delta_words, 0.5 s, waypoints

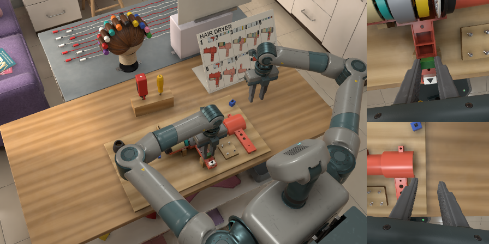R 317 1324 1108, 0 100 0, 95 0 30, 38. L 106 1418 879, 0 100 0, 90 0 45, 25. Base. Camera 1502, 0 80 59, 100 0 0

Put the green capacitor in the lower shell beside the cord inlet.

R right 0 L down 9 close 6
